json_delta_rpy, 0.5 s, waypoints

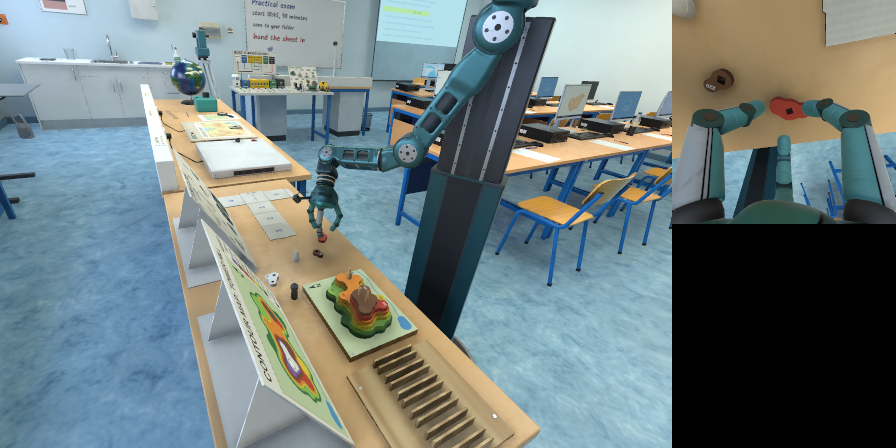R 199 -372 846, 0 0 -100, -94 -35 0, 51, tips 0 -34 152, 29 17 153, -29 17 153. Base. Camera 1022 148 1407, -76 -43 -49, -53 85 7

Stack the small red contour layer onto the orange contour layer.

{"arm": {"position": {"x": -0.1, "y": -0.2, "z": -9.3}, "rotation": {"roll": -0.1, "pitch": 0.0, "yaw": 0.0}, "thumb": {"thumb_x": 0.0, "thumb_y": -0.3, "thumb_z": 0.1}, "index": {"index_x": 0.1, "index_y": 0.5, "index_z": 0.1}, "middle": {"middle_x": -0.1, "middle_y": 0.5, "middle_z": 0.1}}}
